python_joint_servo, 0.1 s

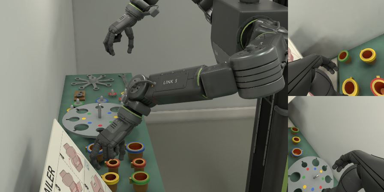R joints 137 23 -119 119 85 -55 84, 462 -9 1070, 1 0 -100, 97 24 1, 45, tips 13 10 105, 20 66 106, 5 68 105, -9 34 56, -18 33 50. L joints 104 66 -124 114 46 -63 90, 518 332 880, 0 1 -100, -91 -42 0, 55, tips 13 -6 105, 20 -73 106, 5 -74 105, -9 -34 56, -18 -33 50. Torso joints 685. Base. Camera 539 1175 1419, -12 -91 -39, -99 13 1
right.servo_j([2.387, 0.399, -2.081, 2.073, 1.489, -0.964, 1.465])
right.gripper.move(0.045)
right.move_thumb(0.013, 0.010, 0.105)
right.move_index(0.020, 0.066, 0.106)
right.move_middle(0.005, 0.068, 0.105)
right.move_ring(-0.009, 0.034, 0.056)
right.move_little(-0.018, 0.033, 0.050)
left.servo_j([1.815, 1.150, -2.155, 1.998, 0.801, -1.100, 1.565])
left.gripper.move(0.055)
left.move_thumb(0.013, -0.006, 0.105)
left.move_index(0.020, -0.073, 0.106)
left.move_middle(0.005, -0.074, 0.105)
left.move_ring(-0.009, -0.034, 0.056)
left.move_little(-0.018, -0.033, 0.050)
torso.move(0.685)
base.move(0.000, 0.000, 0.000)

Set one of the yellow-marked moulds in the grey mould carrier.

right.servo_j([2.344, 0.604, -2.189, 2.217, 1.328, -0.834, 1.312])
right.gripper.move(0.027)
right.move_thumb(0.013, 0.020, 0.105)
right.move_index(0.020, 0.059, 0.106)
right.move_middle(0.005, 0.060, 0.105)
left.servo_j([1.787, 1.134, -2.179, 1.981, 0.763, -1.070, 1.606])
left.gripper.move(0.046)
left.move_thumb(0.013, -0.012, 0.105)
left.move_index(0.020, -0.070, 0.106)
left.move_middle(0.005, -0.072, 0.105)
left.move_ring(-0.009, -0.034, 0.055)
torso.move(0.686)
